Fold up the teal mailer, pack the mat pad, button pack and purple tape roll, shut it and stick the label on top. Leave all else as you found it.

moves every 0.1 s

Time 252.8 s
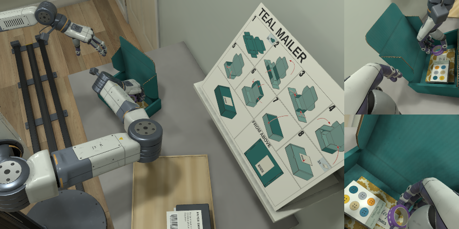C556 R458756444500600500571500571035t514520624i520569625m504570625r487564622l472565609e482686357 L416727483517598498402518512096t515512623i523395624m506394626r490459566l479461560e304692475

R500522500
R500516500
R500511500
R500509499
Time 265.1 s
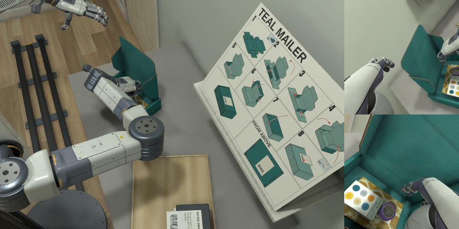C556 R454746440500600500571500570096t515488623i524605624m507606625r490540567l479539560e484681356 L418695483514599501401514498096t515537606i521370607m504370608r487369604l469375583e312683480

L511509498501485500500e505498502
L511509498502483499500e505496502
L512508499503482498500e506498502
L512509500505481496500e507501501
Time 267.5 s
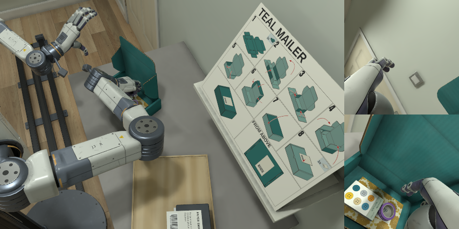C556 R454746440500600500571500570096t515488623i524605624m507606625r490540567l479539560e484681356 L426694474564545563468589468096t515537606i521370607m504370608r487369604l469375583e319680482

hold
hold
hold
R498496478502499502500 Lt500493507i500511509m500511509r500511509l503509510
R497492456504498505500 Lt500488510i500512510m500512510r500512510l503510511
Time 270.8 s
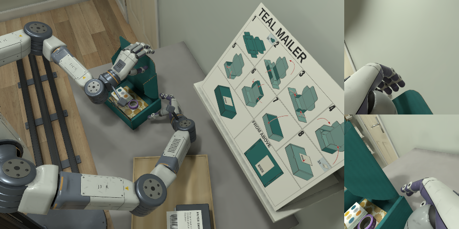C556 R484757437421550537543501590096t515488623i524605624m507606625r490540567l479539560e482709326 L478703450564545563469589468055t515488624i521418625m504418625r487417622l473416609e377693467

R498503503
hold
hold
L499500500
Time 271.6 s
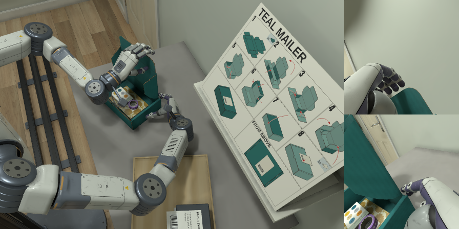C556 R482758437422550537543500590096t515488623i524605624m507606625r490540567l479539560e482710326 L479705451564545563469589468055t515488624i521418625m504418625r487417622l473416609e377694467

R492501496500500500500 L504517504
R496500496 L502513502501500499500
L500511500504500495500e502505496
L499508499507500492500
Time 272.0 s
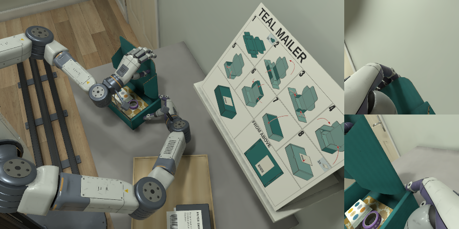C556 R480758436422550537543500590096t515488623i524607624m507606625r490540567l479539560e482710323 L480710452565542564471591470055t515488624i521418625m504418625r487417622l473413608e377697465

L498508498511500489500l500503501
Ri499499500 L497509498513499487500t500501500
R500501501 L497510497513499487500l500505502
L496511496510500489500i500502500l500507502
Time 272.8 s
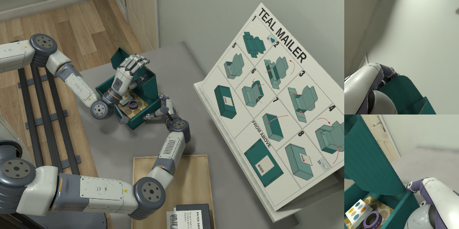C556 R480758436422550537543500590096t515488623i523607624m507606625r490540567l479539560e482710324 L475713447570514570490599490057t515488624i521415625m504418625r487417622l472409608e379703461

Ri501498501 L493519493497500502500l501512502
L494518494497500502500t500499500i500505500l501513502
L493517493497500503500i500503501l501511501
Ri500498501 L494514494497500502500l501509501
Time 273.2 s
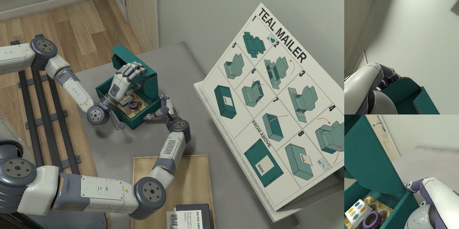C556 R480759436422550537543500590096t515488623i524606624m507606625r490540567l479539560e482710323 L472720444570519569486598487054t515488624i521419625m504418625r487417622l472419610e377706460

hold
Ri500497501 L500505500i500503500l500504500
Ll500502500
L500503501l500501500
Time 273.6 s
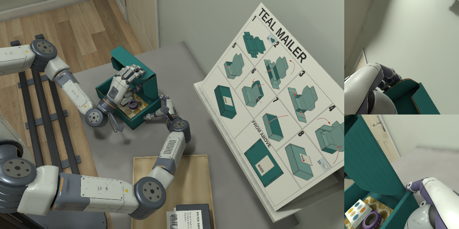C556 R480758436422550537543500590096t515488623i524606624m507606625r490540567l479539560e482710323 L471721443570520569486598486055t515488624i521419626m504418625r487417622l472421610e377708459

hold
L499503500i500503499m501501500l501500500
R500499500497499502500 L495506495l501499500
R501497501493499504500 L489511489l501498500e491516495
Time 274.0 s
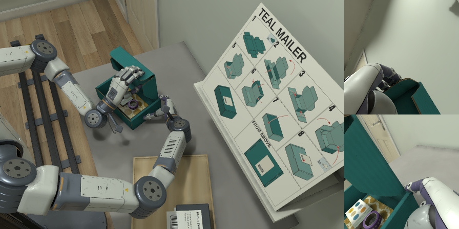C556 R480758436421550535542504591096t515488623i524605625m507606625r490540567l479539560e482709324 L470722441570520569486598486056t515488624i521418625m504417625r487417622l473420610e377708459

R501495501491499505500 L485514485l500497500e485524492
R501496501491498505500 L484515484e483525490
R502495501491498505500i500501500 L485515484498500502500m500504500l499498500e483523490
R502495502491498505500 L485517485497500504500r500502500e483523490
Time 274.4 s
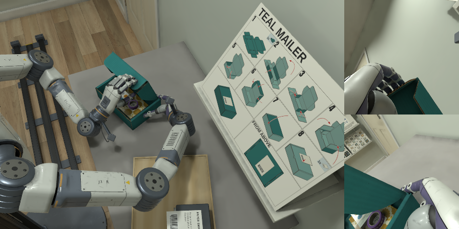C556 R481756436416548527540518590096t515488623i524604625m507606625r490540567l479539560e485704328 L463727435569522569485598484057t515488624i521416625m504416625r487417622l473417610e370717456

R502495502491499505500i500501499 L486517486496500505500i500506500e485518492
R502496502491499506500i500501499 L486517486495500506500m500505500r500501500
R503496502491499506500i500501500 L487518487494500507500i499507500m500506500e487514492
R503497502491498505500 L488519487492500508500e483518490
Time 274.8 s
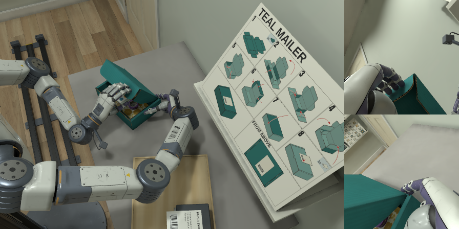C556 R481754436412544520536532587096t515488623i524606624m507608625r490540567l479539560e486700333 L457733429567531567478595478055t515488624i521419625m504416626r487418622l473416610e365724452

R503498502 L488519488491501509500m500507499e483516491
R501499501498499501500 L489519489490501510500e487511494
Rm499497501 L490521490489500511500m500507499
L491520492490500512500i501501500
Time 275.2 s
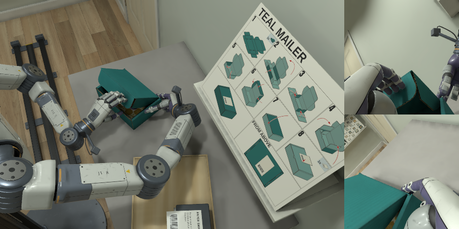C556 R481753437412543518535536587096t515488623i524606624m506609625r490540567l479539560e486699335 L452741423563548561467588466051t515488624i520421625m504422625r487418622l473416610e360729449

L494515495493500509500m500503500
R500501500m500495501 Li501500500m500498501
Lm500496501
Rm500495501 Li501500500m500496500
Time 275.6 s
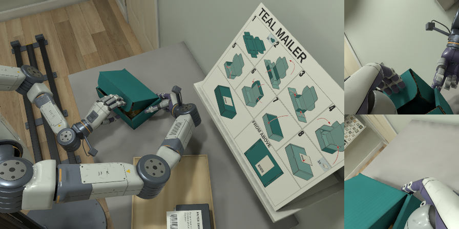C556 R481753437412543518535536587096t515488623i524606624m506609625r490540567l479539560e486699335 L450743422560553559462585462052t515488624i521420625m504421625r487418622l473416610e358731448

Rm500494501 Li501500500m500496500
Li501500500
R500501500499500501500 L502503502499500501500m500497500
R500500500497501502500i500498501m500493501 L501507501497500502500
R500499501495501503500 L500512501496499504500i500500501m500498501
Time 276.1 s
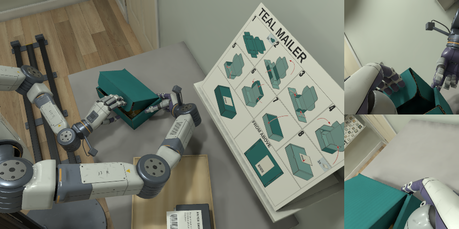C556 R482753437411542518535537586096t515488623i524606624m507608625r490540567l479539560e486699335 L450744422560554559462584461055t515488624i521418625m504418625r487418622l473416610e358731448

R500498502494501504500 L500515501496499505500
R500498502494501504500m499492501 L501515501496500505500
R500498502493502504500 L501514501496500505500m500501500
R500498501493502504500m499492501 L500514500496500505500e500500499
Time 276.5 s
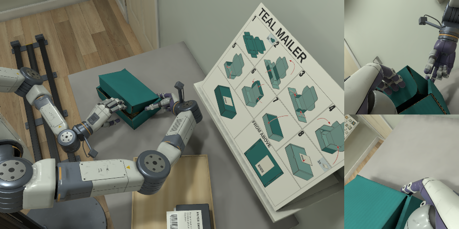C556 R482752438410539517535546581096t515488623i524604625m507608625r490540567l479539560e486697338 L450750421557560556457580457054t515488624i521420626m504417625r487418622l473416610e357732446

R500498501494501504500i500501500m499492501 L499514500496499505500e500501499
R500498501495501503500 L499514499495499505500e499502499
R499499501496501502500m499491501 L498514499496500504500i499498500
R499499500498500501500 L498512498497500503500
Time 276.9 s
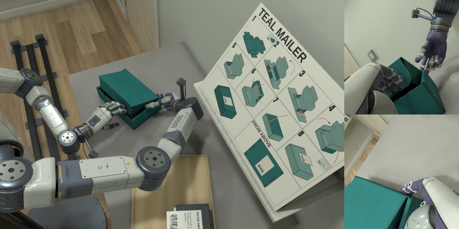C556 R482751438409537516535553577096t515488623i524605625m506606625r490540567l479539560e486695340 L449755420553567552453575453054t515488624i521420626m504418625r487418622l473416610e356733446

Ri500501500
Rm500494501 L500503500
Rm501498501
Rm501500501 Li501500500
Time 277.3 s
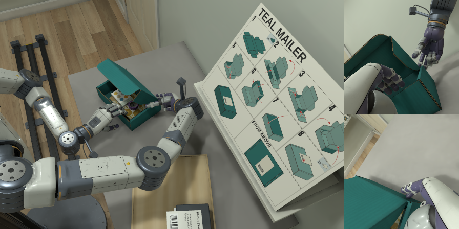C556 R482751438408537515534554577096t515488623i524605625m506600626r490540567l479539560e486695340 L448757420552568552452573452055t515488624i520418626m504418625r487418622l473416610e356734445

Rm501502500
Rm501503500
Rm500504499 L496497497
Rm500504499 L489492490
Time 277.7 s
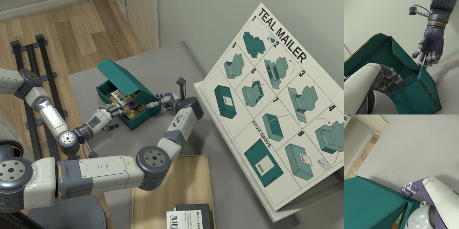C556 R482751438408537515534554577096t515488623i524605625m507603626r490540567l479539560e486695340 L448757420552568552452573452055t515488624i521418626m504418625r487418622l473416610e356734445

L482489484
L479487481e490508491
L484483486502500498500e485511488
L494475495507501492500e485509490
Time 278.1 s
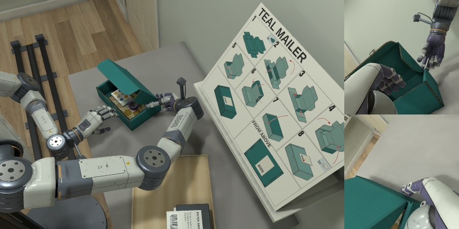C556 R482751438408537515534554577096t515488623i524605625m507606625r490540567l479539560e486695340 L441751413553567552453574452055t515488624i521418626m504418625r487418622l473416610e352737442

L502468503512501488500e493502499
L506466507513501486500e503495507
L507466507513501486500e508492511
L506466507514501486500e509491512
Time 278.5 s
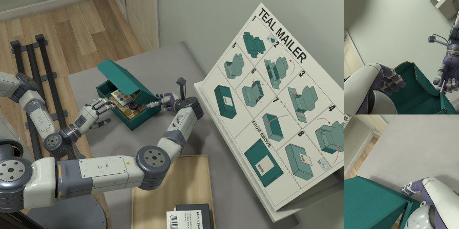C556 R482751438408537515534554577096t515488623i524605625m507606625r490540567l479539560e486695340 L443737415564547561467588467055t515488624i521418626m504418625r487418622l473416610e351736443

L506466507514501486500e509490513
L506466507513502486500e509488513
L508470508512502487500e509488512
L510478510509501490500e509489511
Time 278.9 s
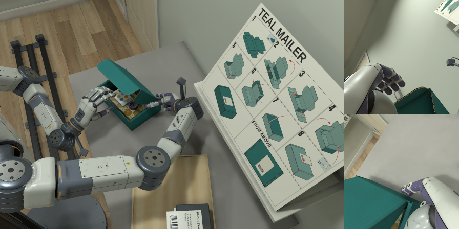C556 R482751438408537515534554577096t515488623i524605625m507606625r490540567l479539560e486695340 L445722418572522566484597485055t515488624i521418626m504418625r487418622l473416610e355731448

L514487513506501493500
L517496516
R500500500 L519503517501500499500
L520506517
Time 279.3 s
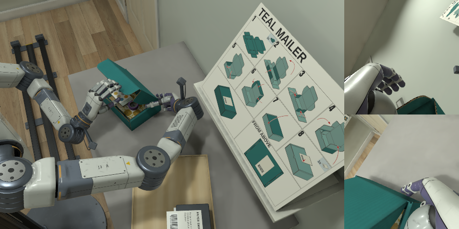C556 R482751438408537515534554577096t515488623i524605625m507606625r490540567l479539560e486695340 L452719424573514566490599490055t515488624i521418626m504418625r487418622l473416610e358728451

L516505514
L509503508
hold
hold
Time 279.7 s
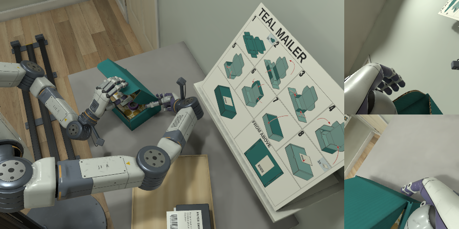C556 R482751438408537515534554577096t515488623i524605625m507606625r490540567l479539560e486695340 L456721428573514566490599490055t515488624i521418626m504418625r487418622l473416610e359728452

hold
L500500500
hold
L500505500
L499511500
L499515499e501502497
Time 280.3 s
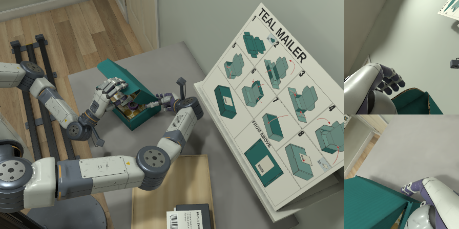C556 R482751438408537515534554577096t515488623i524605625m507606625r490540567l479539560e486695340 L456723428573514566490599490055t515488624i521418626m504418625r487418622l473416610e358728451

L499515499
L497513497499500501500
L495513496498500503500
L494512494497500503500
